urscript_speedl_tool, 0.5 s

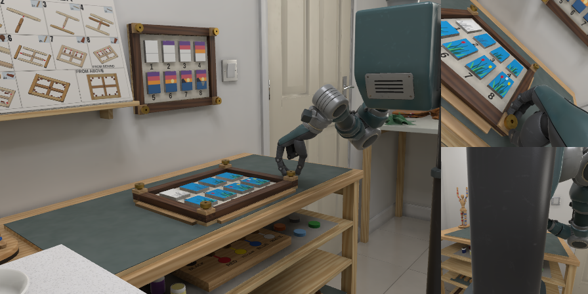R 189 294 1118, 0 100 0, -80 0 60, 17, tips 7 32 123, 25 64 126, 6 64 125, -10 43 56, -22 42 51. Base. Camera 357, -1 19 98, 100 4 0

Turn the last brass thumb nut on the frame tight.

speedl(in_tool([0.000, 0.000, 0.000, 0.00, 0.00, 0.00]), a=5)
rq_move(159)
set_thumb([0.009, -0.022, 0.002])
set_index([0.001, 0.018, 0.000])
set_middle([0.000, 0.020, 0.001])
set_ring([0.000, -0.004, 0.007])
set_little([-0.001, -0.003, 0.007])
set_base([0.000, 0.000, 0.000])
